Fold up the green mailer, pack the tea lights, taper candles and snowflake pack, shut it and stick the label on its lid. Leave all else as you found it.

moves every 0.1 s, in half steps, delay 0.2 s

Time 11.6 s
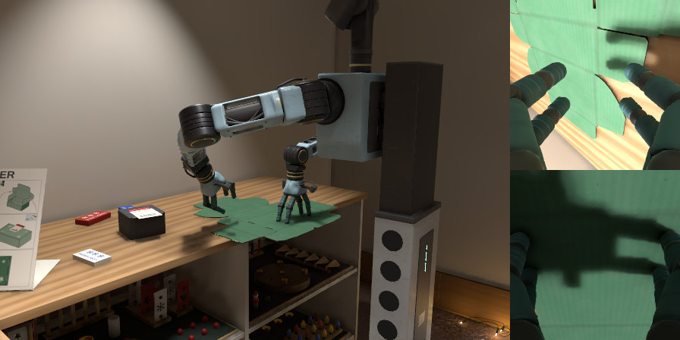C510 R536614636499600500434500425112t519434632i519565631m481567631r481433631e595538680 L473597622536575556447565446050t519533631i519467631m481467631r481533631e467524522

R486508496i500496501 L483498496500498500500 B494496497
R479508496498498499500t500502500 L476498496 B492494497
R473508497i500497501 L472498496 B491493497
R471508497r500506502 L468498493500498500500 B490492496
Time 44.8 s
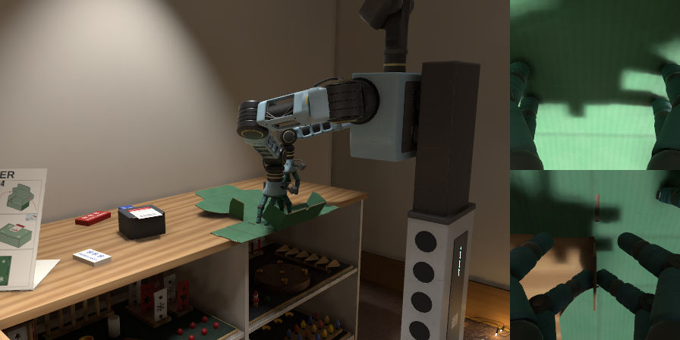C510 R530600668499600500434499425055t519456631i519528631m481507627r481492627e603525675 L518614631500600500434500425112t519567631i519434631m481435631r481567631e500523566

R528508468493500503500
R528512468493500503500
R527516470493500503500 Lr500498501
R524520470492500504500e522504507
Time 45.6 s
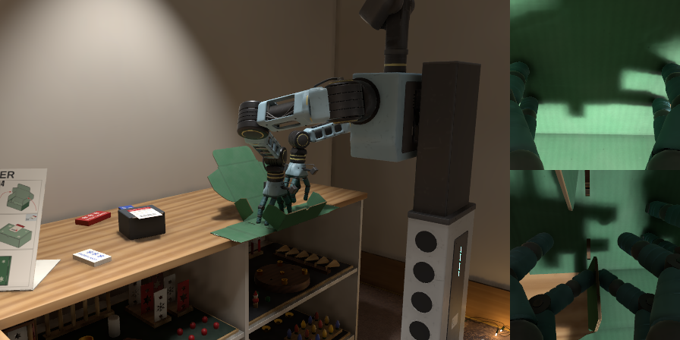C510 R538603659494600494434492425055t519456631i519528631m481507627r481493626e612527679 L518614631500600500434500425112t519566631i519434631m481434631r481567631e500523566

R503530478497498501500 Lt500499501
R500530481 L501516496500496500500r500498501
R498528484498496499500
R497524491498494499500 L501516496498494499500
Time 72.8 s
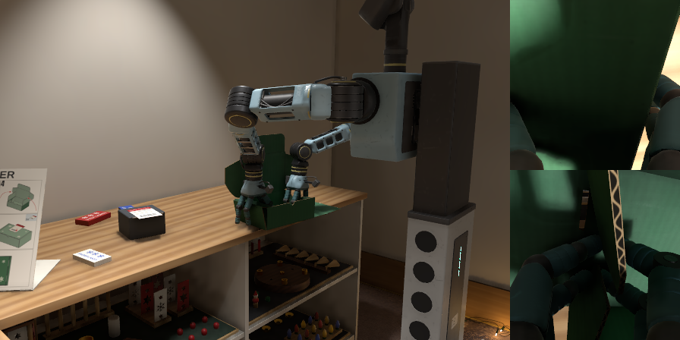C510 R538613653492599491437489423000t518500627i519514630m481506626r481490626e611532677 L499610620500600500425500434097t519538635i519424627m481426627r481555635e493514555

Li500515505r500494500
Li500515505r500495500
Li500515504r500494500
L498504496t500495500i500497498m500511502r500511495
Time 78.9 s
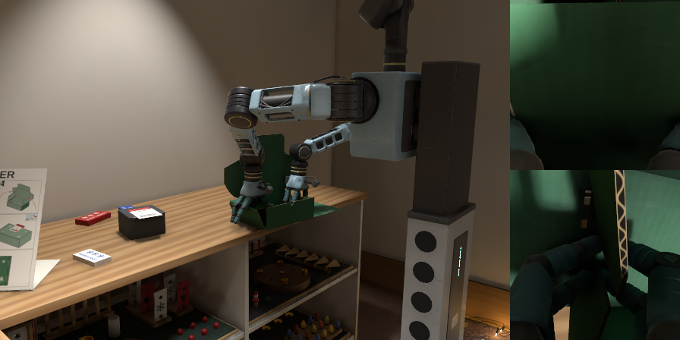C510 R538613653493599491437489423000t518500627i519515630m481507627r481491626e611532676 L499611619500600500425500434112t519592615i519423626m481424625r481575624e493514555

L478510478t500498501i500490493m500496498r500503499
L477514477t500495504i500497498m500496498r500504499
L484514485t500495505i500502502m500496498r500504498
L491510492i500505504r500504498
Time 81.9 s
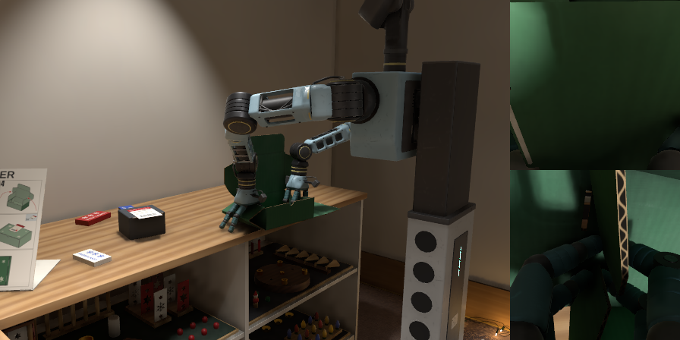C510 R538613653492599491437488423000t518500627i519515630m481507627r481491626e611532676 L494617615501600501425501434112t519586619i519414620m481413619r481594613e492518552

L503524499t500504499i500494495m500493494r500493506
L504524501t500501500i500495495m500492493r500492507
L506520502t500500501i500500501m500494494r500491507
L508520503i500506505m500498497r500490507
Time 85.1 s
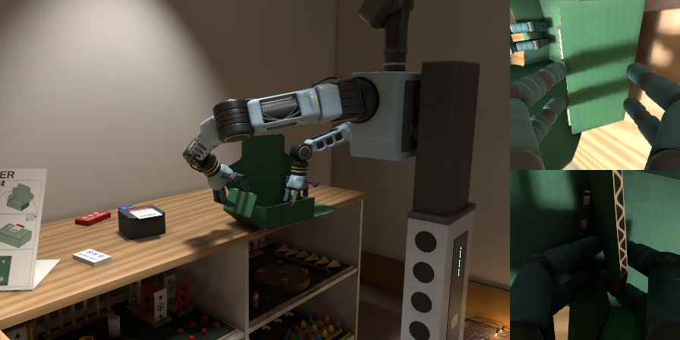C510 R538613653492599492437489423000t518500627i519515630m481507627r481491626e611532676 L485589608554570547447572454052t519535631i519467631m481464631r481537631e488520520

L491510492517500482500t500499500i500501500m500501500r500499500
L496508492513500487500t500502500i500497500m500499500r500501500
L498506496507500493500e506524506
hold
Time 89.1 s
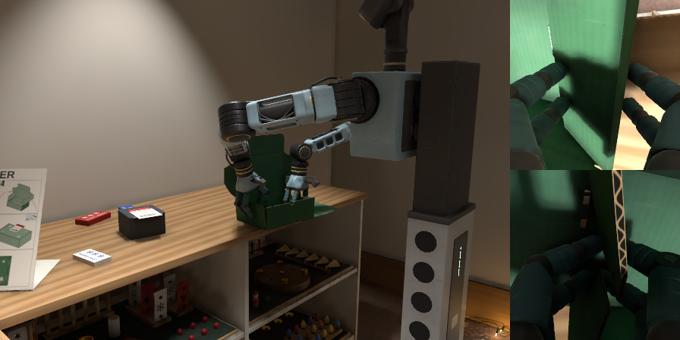C510 R538613653492599492437489423000t518500627i519515630m481507627r481491626e611532676 L500603621521596518427528438051t519534631i519467631m481467631r481534631e489522539

L505524503477500528500r500498500
L503516502485500519500
Lt499498499i500500501
hold
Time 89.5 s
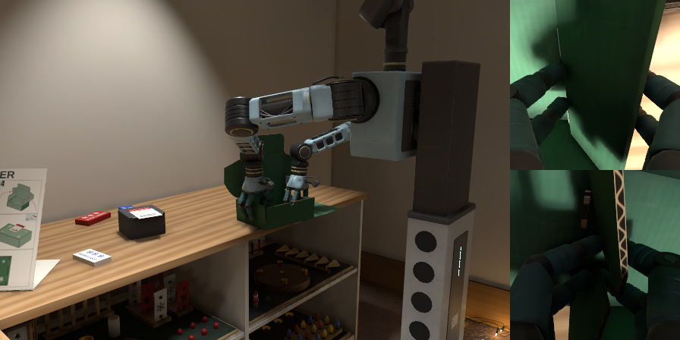C510 R538613653492599492437489423000t518500627i519515630m481507627r481491626e611532676 L501607622504600504424505435050t519533632i519467631m481467631r481533632e492520551

Lm500501500r500498499
Li500501500
Lt500495499i500507499m500507499r500492498
L499504497t501485497i500523495m500522495r500478495
L496506495t501476493i500536487m500535488r500465488
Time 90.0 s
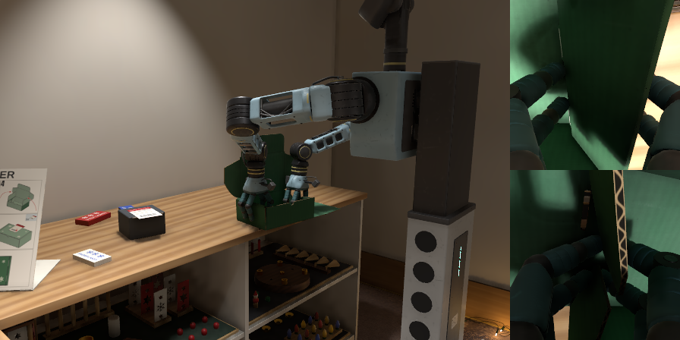C510 R538613653492599492437489423000t518500627i519515630m481507627r481491626e611532676 L501608622500600500424500435050t518532631i519466632m481467631r481532631e493520553

L496510495t500475491i500534485m500533486r500463484
L498510496t500478492i500524489m500524490r500466484
L499510497t500488497i500506499m500506499r500480492
L499508497t500495500i500498503m500498503r500489497
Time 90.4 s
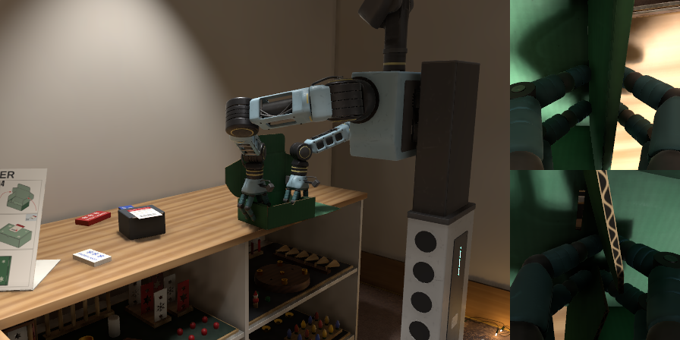C510 R538613653492599492437489423000t518500627i519515630m481506626r481489627e612532677 L500610621500600500424500435005t519516627i519494624m481494624r481515627e493520553

L499510497t500499502i500494504m500495504r500494500
Lt500501502i500492504m500493504r500498501
Lt500503502i500492503m500493503r500502502
Lt500504501i500493502m500494502r500504501
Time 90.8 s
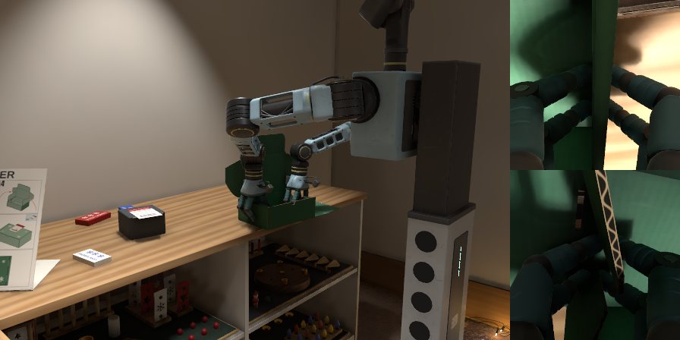C510 R538613654492599492437489423000t518500627i519515630m481505626r481489627e612532676 L499610620499600500424500435006t519513628i519491627m481491627r481512627e492521552

Lt500504501i500496501m500494501r500504501
Lt500504501i500497501r500503501
L499500497500498500500t500507501i500493501m500493501r500508501
Li500493501r500507501
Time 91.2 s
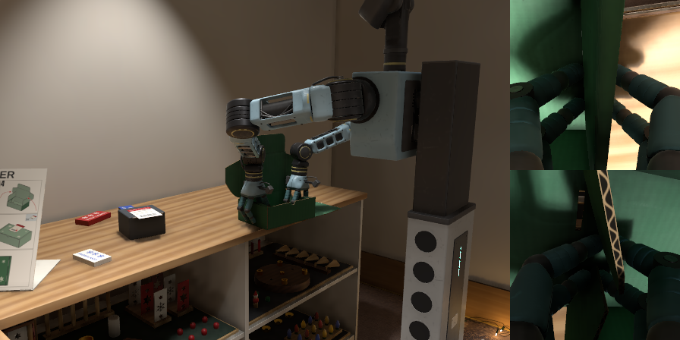C510 R538613654492599492437489423000t518500627i519515630m481505626r481489627e612532677 L499611621500600500424500435019t518517630i519482630m481482630r481516629e493521552

Li500494501
hold
Li500499500
Li500501499
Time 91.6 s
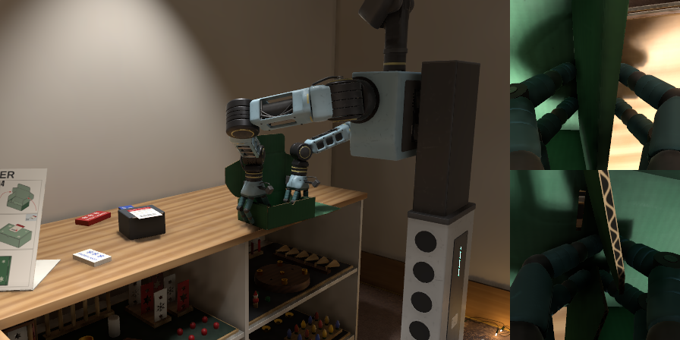C510 R538613654492599492437489423000t518500627i519515630m481505626r481489627e612532677 L499611620500600500425500434031t518523631i519476631m481476631r481522631e493521552

Lt500496500i500506499r500496500
L498500496i500505500
L496498495t500496500i500499500r500496500
L494498494t500496500i500498500r500496500
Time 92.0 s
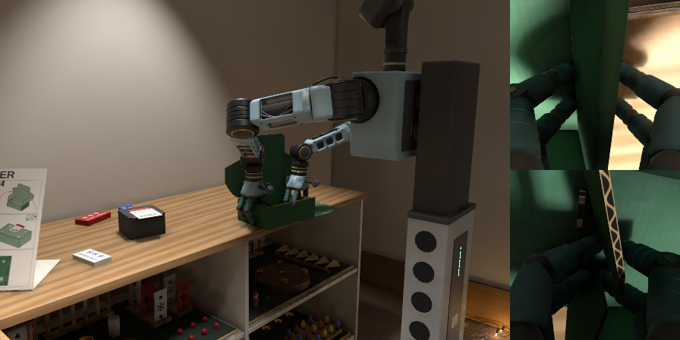C510 R538613653492599492437489423000t518500627i519515630m481505626r481489627e612532677 L499611620500600500425500434030t518522631i519476631m481475631r481522631e493521552

L493498493t500496500r500496500
Lt500496500r500496500
L496498495t500496501r500496501
Lt500496501m500501500r500496501
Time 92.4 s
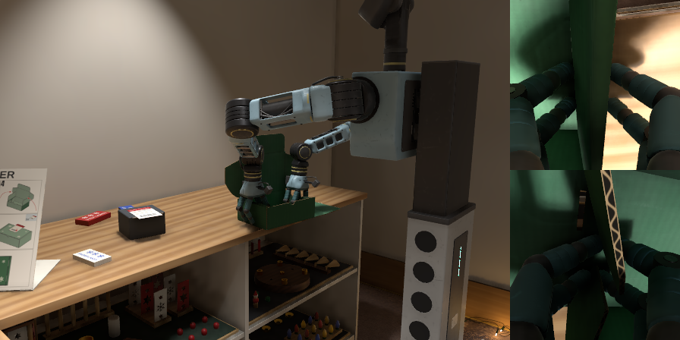C510 R538613653492599492437489423000t518500627i519515630m481505626r481489627e611532676 L498611620500600500425500434027t518518631i519474631m481474631r481518631e492521551

Lt500495500r500496500
L499500497t500494500r500494500
Lt500494500r500494500
Lt500494500r500495500
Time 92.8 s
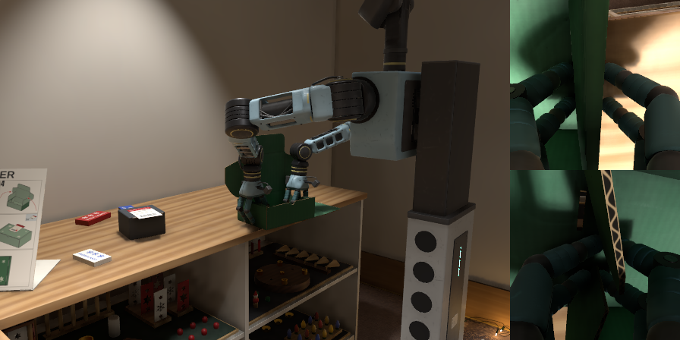C510 R538613653492599492437489423000t518500627i519515630m481506626r481489627e611532676 L498611619500600500425500434022t518512631i519474631m481474632r481513631e492521551

Lt500500499r500494500
Lt500493497i500510498m500510497r500492496
Lt500484492i500524492m500525491r500479488
Lt500477486i500535483m500536483r500469477
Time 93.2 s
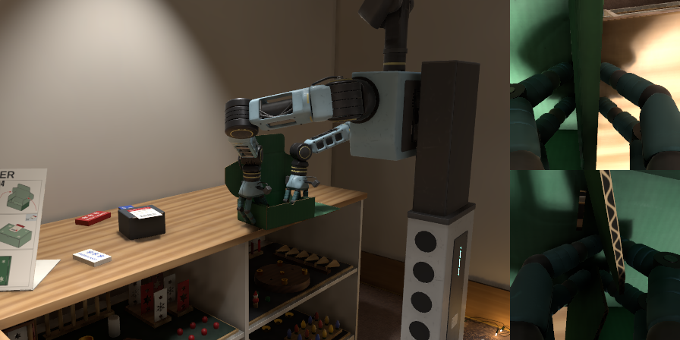C510 R538613653492599492437489423000t518500627i519515630m481506626r481489627e611532676 L497611619500600500425500434018t518509631i519474631m481474632r481508632e492521551

Lt500478486i500529485r500469477
Li500526486m500526486r500471478
hold
L505500503
L505502503
L505502503
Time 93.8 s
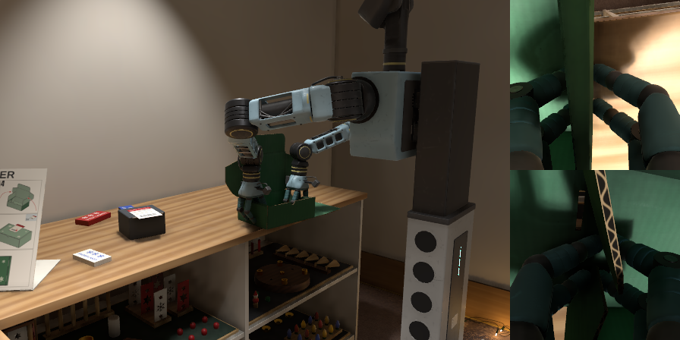C510 R538613653492599492437489423000t518500627i519515630m481505626r481489627e612532677 L497611619500600500425500434003t518503629i519484629m481484629r481503629e492521551

L505502503
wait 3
Lt500486492i500519492m500519492r500479487
Lt500496498i500506498m500506498r500493497
Lt500501500i500499500m500499500r500501500
Lt500503500i500497500m500497500r500503500
Li500497500m500497500
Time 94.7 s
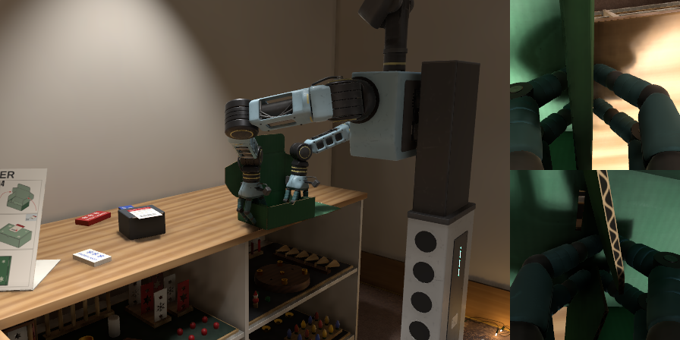C510 R538613653492599492437489423000t518500627i519515630m481505626r481489627e611532676 L497612619500600500425500434003t518503629i519484629m481484629r481503629e492521551

hold
Li500499500m500499500
Lr500499499
Lt500499499
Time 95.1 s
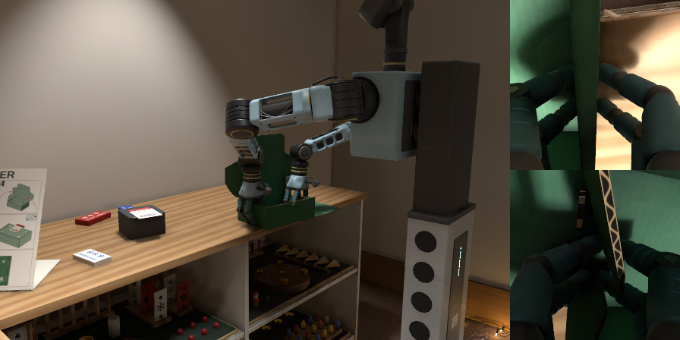C510 R538613653492599492437489423000t518500627i519515630m481506626r481489627e612532676 L498612619500600500425500434011t518508630i519481629m481480629r481508630e492521551

hold
Lr500498499
hold
Lt500498500
Lr500498499
hold
Lt500498499r500497499
L500500500501500498500
L500498500503500495500t500498499
L501496498506500492500
L501494498509500489500i500501499m500501499
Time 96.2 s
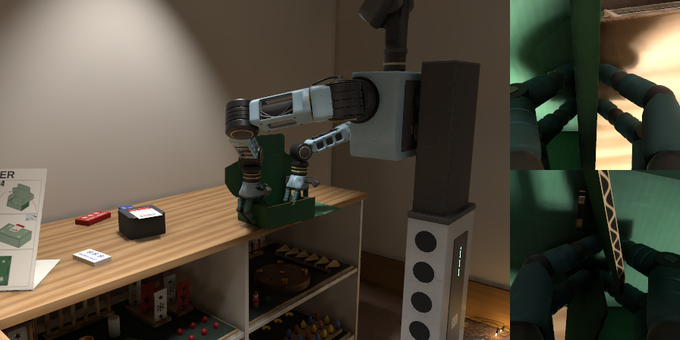C510 R538613653492599492437489423000t518500627i519515630m481505626r481489627e611532676 L498612619500600500425500434012t518508630i519480629m481479629r481508629e492522551

L501492498512500486500t500497499r500497498
L501492498513500484500
L501492498513500484500
L500492500513500487500
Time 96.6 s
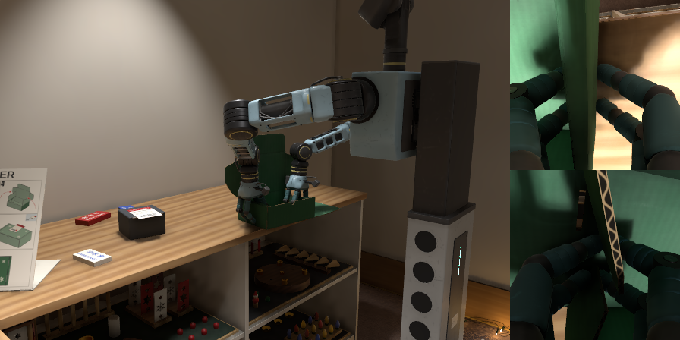C510 R538613653492599492437489423000t518500627i519515630m481505626r481489627e612532677 L498611619506600505425508435012t519508630i519480629m481479629r481508629e491522548

L500492500512500489500i500502500m500502500r500496499
hold
Lt500497498
hold
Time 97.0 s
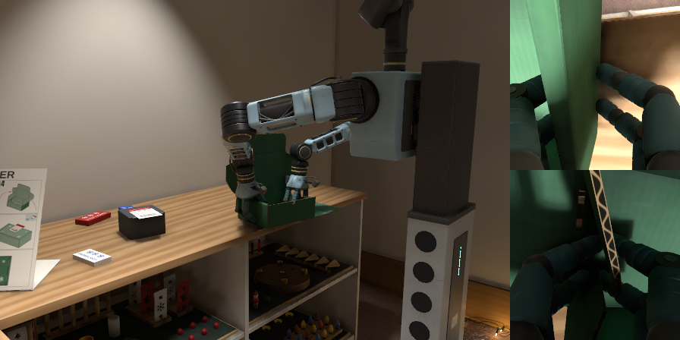C510 R538613653492599492437489423000t518500627i519515630m481505626r481489627e612531677 L498610619514598513426519436012t519508630i519480629m481479629r481508629e490523543

Lr500496498
hold
Lt500498499i500504500m500504500r500495498
Lt500491496i500518495m500518495r500483492
Lt500483490i500529486m500529486r500472482
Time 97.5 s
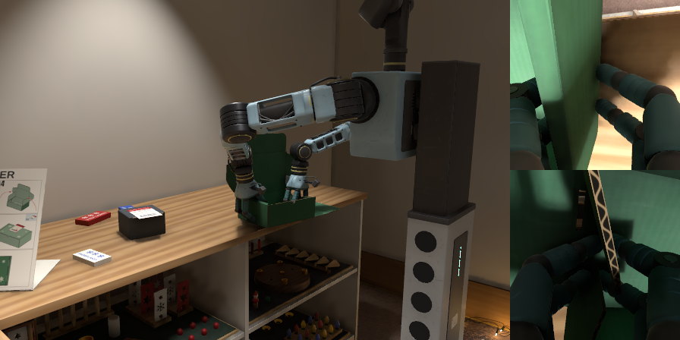C510 R538613653492599492437489423000t518500627i519515630m481505626r481489627e612531677 L497610619516598514426521436011t519508629i519480629m481480629r481507629e490523542

Lt500481488i500528485m500528485r500470479
Lt500482489i500526486m500526486
Lt500483490
Lr500472480
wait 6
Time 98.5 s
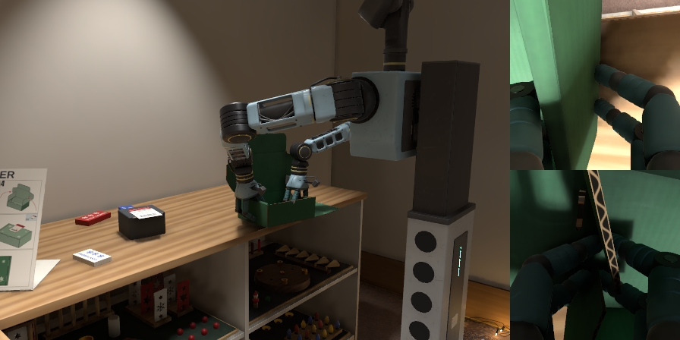C510 R538613653492599492437489423000t518500627i519515630m481505626r481489627e612531677 L497610619515598514426521436003t519505628i519486628m481485628r481505628e490523542

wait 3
L502500501496500502500
L503500502493500507500
L503502502491500511500
L504504501490502512500e505488532
L504504501487500513500
L504504501486500514500
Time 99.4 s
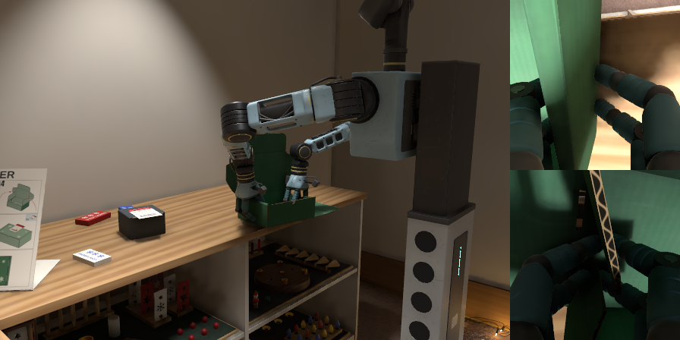C510 R538613653492599492437489423000t518500627i519515630m481505626r481489627e612531677 L497610619512599511426516435003t519506628i519486628m481486628r481505628e490523544

L504504501486500514500
L503504502487500516500
L503504502487500516500
L503504502487502516500
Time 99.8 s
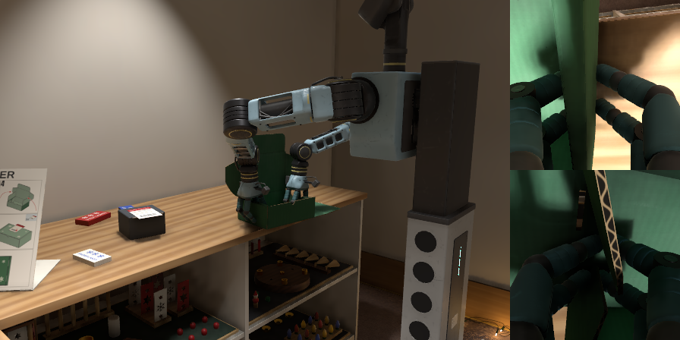C510 R538613653492599492437489423000t518500627i519515630m481505626r481489627e612532677 L497611619504600503425505434003t519506628i519487628m481486628r481506629e491521549

L503502502488502514500
L503504502490500512500i500523487m500523488r500470478
hold
hold
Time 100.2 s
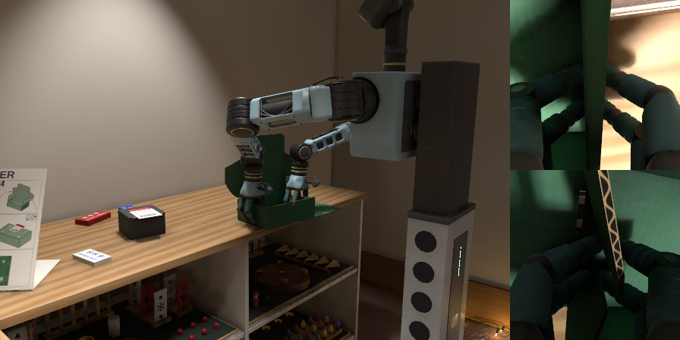C510 R538613653492599492437489423000t518500627i519515630m481505626r481489627e611532677 L498612619495600496424494435003t519506629i519488628m481487627r481506629e493521554

Lt500481489i500522489m500522489
hold
hold
L500500500500500500500
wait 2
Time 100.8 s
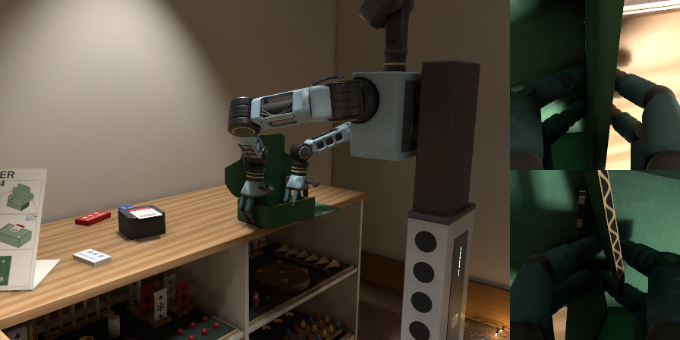C510 R538613653492599492437489423000t518500627i519515630m481505626r481489627e611532676 L498612619493600494425490434003t519507629i519488627m481488627r481506629e494520556

hold
L501500498500500500500
Lr500469476
hold
hold
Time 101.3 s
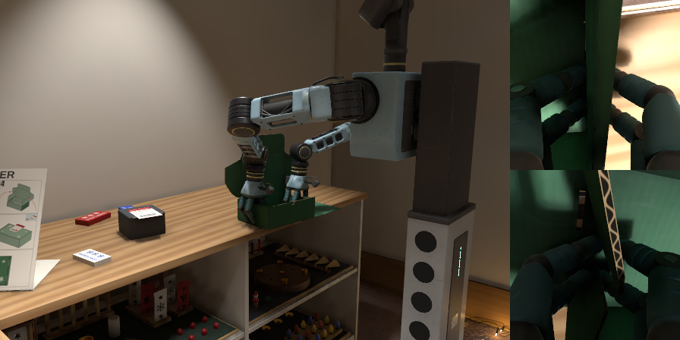C510 R538613653492599492437489423000t518500627i519515630m481505626r481489627e611532677 L498612619493600494425491434003t519507629i519488627m481487627r481506629e494520555

L501500498500500500500
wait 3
Lt500484491i500517492m500518492r500474482
Lt500494497i500507497m500507497r500489494
Lt500501500i500499500m500499500r500501500
L501502498499500502500t500501500i500499500m500499500r500501500
L500504500499502504500
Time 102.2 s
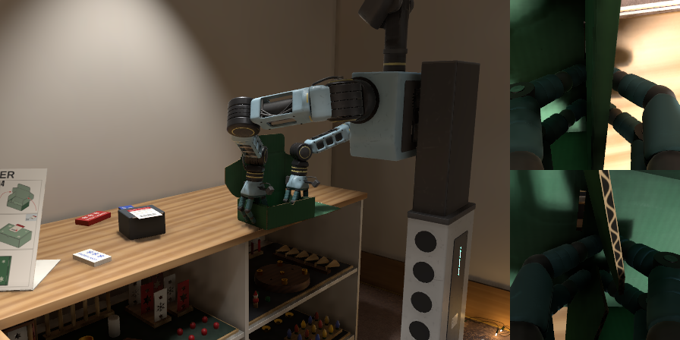C510 R538613653492599492437489423000t518500627i519515630m481505626r481489627e612532677 L498612619493600495425492434004t519507629i519487627m481487627r481507629e493520555

L500502500504502508500
L498496499515502510500
L496492499524500514500
L496490499529502517500
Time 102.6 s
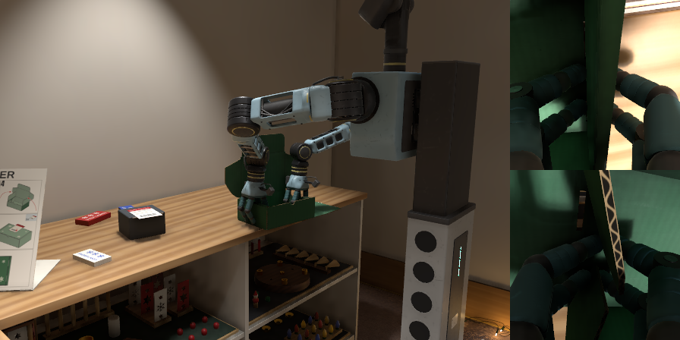C510 R538613653492599492437489423000t518500627i519515630m481505626r481489627e611532677 L498612619490599496425490435007t519509629i519486628m481485628r481509630e493520555

L497488501533502519500
L497488501534502518500
L497488501534502518500t500499499i500502499m500502499
L497488501534502518500
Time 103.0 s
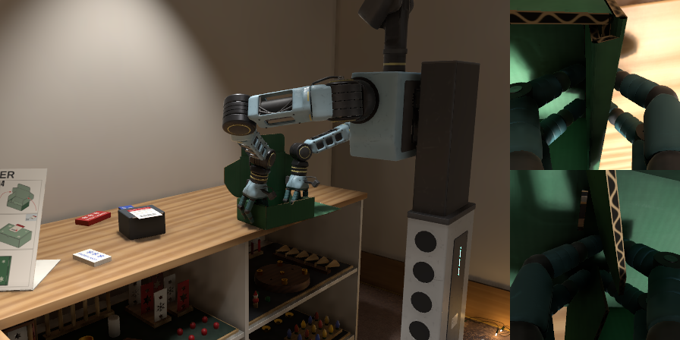C510 R538613653492599492437489424000t518500627i519515630m481506626r481489627e611532677 L497610620480597514425494434007t519509629i519485628m481484628r481508630e491518549

L497488501532502516500
L497490501528502516500m500503499
L498492499519500510500
Li500502500
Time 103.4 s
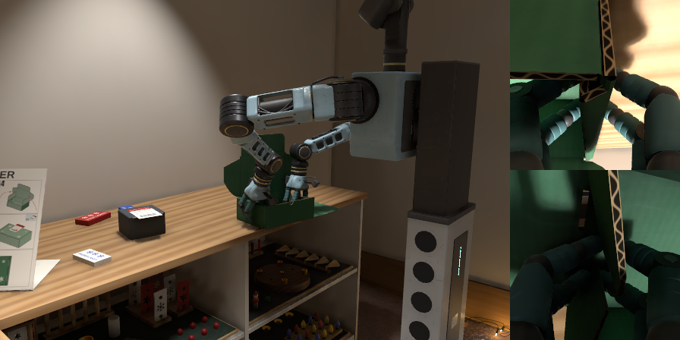C510 R538613653492599492437489424000t518500627i519515630m481506626r481489627e611532677 L496608621470590533425499434007t519509629i519485628m481484628r481508630e489519542

R504506498 L500498500m500504499
hold
Li500503499m500504498
Lt500505502i500495503m500495502r500499501
Li500493503m500494503
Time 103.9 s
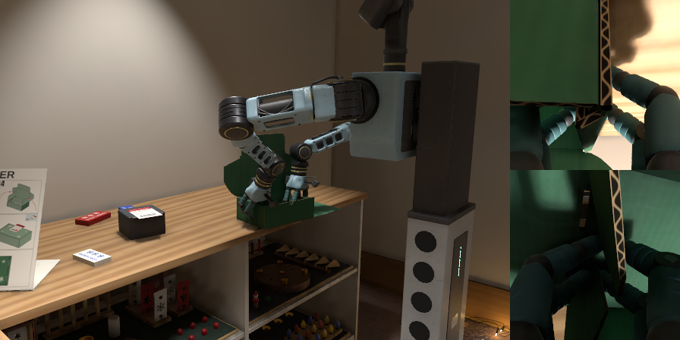C510 R538613653492599492437489424000t518500627i519515630m481506626r481489627e611532677 L495608621467587538425500434007t519509629i519486628m481484628r481508630e489520539

L503500499t500504502m500494503r500500501e501492510
L504500501t500499500i500503500m500502501r500498499e501494510
L503500502t500495498i500510497m500509498r500493496e502500508
Lt500492497i500514496m500513496r500489495
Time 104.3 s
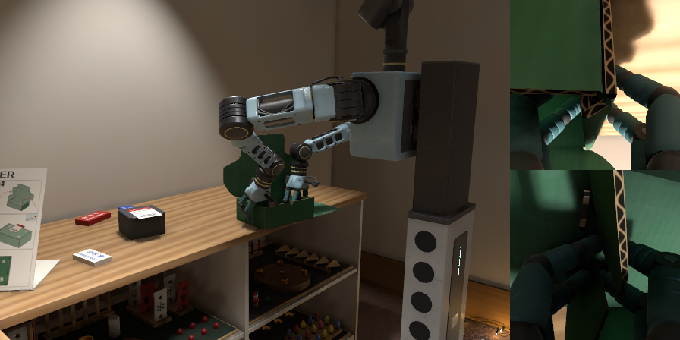C510 R538613653492599492436489424000t518501627i519515630m481506626r481489627e612532677 L495608621467586538425500434017t519513631i519480631m481480630r481508631e489520540

Lm500510496
L504498501500502500500t500495498m500508497r500489495
L504498501i500506498
hold
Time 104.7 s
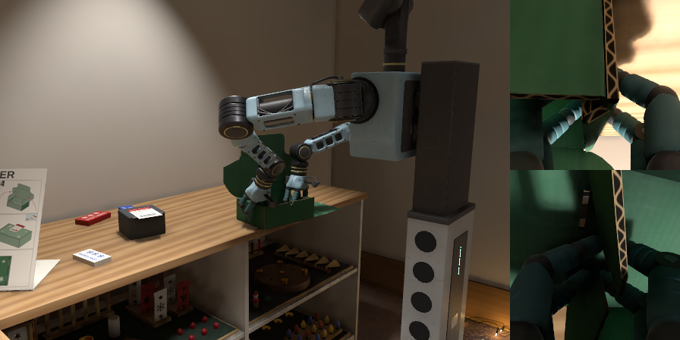C510 R538613653492599492436489424000t518501627i519515630m481506626r481489627e612532677 L495608621467587538425500434006t519509629i519487629m481485629r481506630e489520540

Lt500496499
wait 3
L503502502
L503506502
L503510502
L503514502
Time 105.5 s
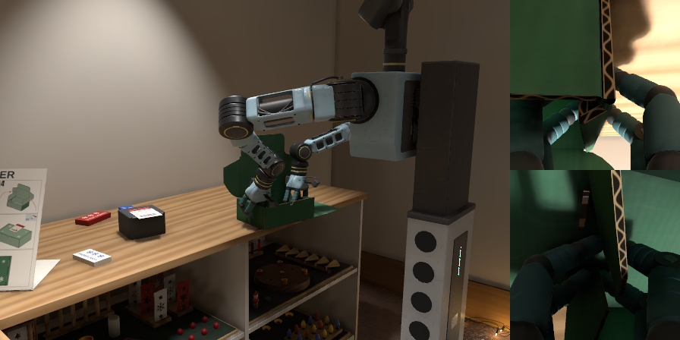C510 R538613653492599492436489424000t518501627i519515630m481506626r481489627e612532677 L495608621467587538425500434005t519508629i519487629m481486629r481506630e489520540

L503518502
L504522501
L504522501
L504520501
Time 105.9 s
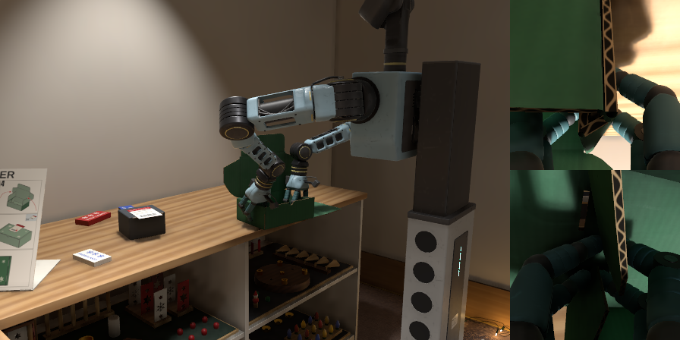C510 R538613653492599492437489424000t518501627i519515630m481506626r481489627e611532676 L495609621467586538425500434005t518508629i519487629m481486629r481506629e489520540

hold
hold
hold
L503512499500500500500i500505499m500505499r500491496
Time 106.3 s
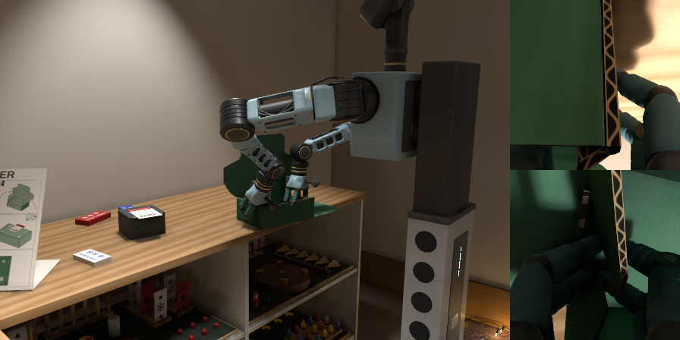C510 R538613653492599492437489424000t518501627i519515630m481506626r481489627e611532676 L495610621467586539425500434005t518508629i519487629m481486629r481506629e489521541

L503512499502500501500
L503514499504500505500t500497499i500504499m500504499r500492497
L504512501506500506500i500503499m500504499
L506510499506500506500
L504510498507500504500
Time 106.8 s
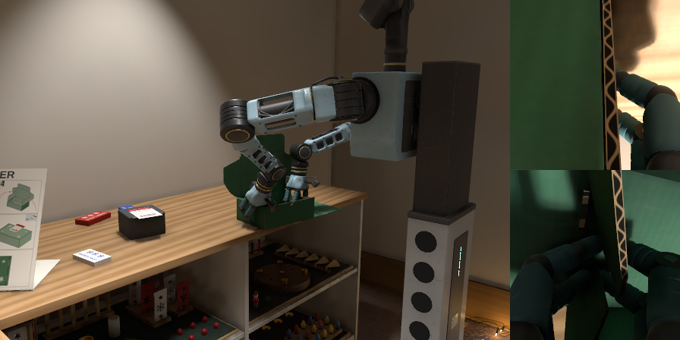C510 R538613653492599492437489424000t518501627i519515630m481506626r481489627e611532676 L495611621466585540425500434005t518508629i519487629m481486629r481506629e489522540

L504512498506500506500t500498499m500504499
L504512498507500507500
L504512498509500508500i500504498r500493497
L505512496511500509500
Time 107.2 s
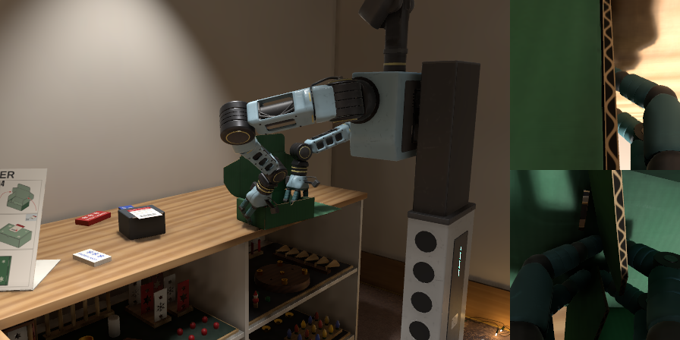C510 R538613653492599492437489424000t518501627i519515630m481506626r481489627e611532676 L495611621463583542425500434005t518508629i519487629m481485630r481507630e489523539

hold
L504514498
hold
Li500504499
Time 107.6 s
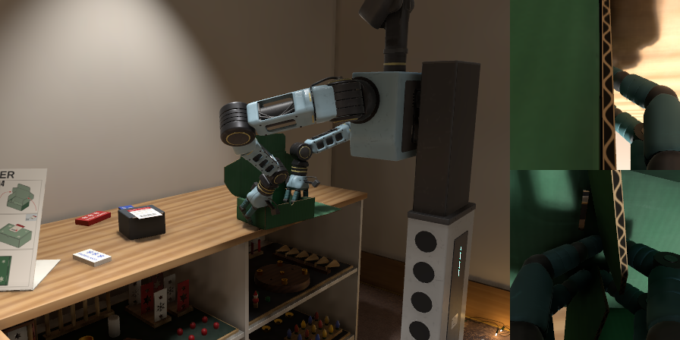C510 R538613653492599492437489424000t518501627i519515630m481506626r481489627e611532677 L496610621462581544424501434006t518509629i519487629m481485630r481507630e489524538

L501514498506500509500
hold
hold
hold
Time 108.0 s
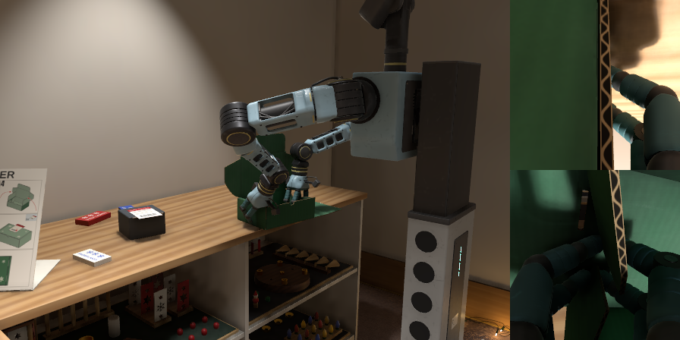C510 R538613653492599492437489424000t518501627i519515630m481506626r481489627e612532677 L496611621463581544424501435006t518508629i519486629m481485630r481507630e489524538

hold
L501516498509500508500
L501516498511500509500
L501518498511500512500
L501518498511500512500
L501520498511500512500
hold
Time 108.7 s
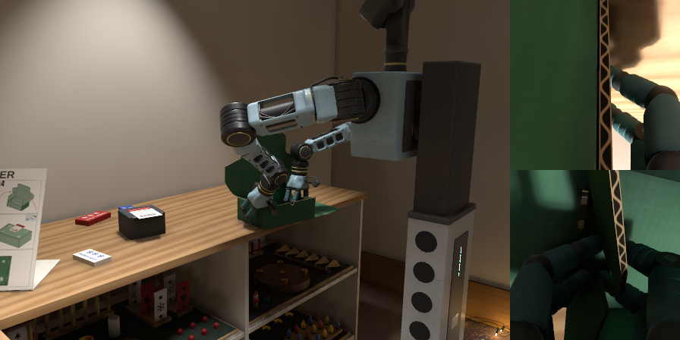C510 R538613653492599492437489424000t518501627i519515630m481506626r481489627e612532677 L496610621462580546424501435006t518508629i519487629m481485630r481507630e489524538

L499522497509498511500
hold
hold
L500522500509500511500
hold
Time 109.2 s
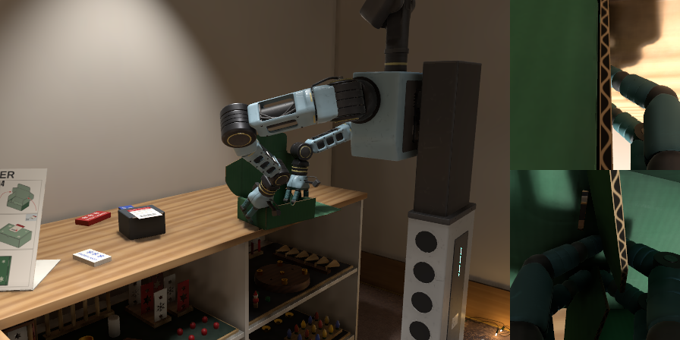C510 R538613653492599492437489423000t518501627i519515630m481506626r481489627e611532677 L496610621461579547424501435005t518509629i519487629m481485630r481507630e489525538

hold
L498522499508500510500t500496499i500507498m500508497r500489495
L498522499506500509500t500489495i500518492m500519491r500479488
L497520501504498508500t500481489i500529483m500530482r500469478
L497518501503498507500r500469478
L496518499
L496516499506500506500r500469478
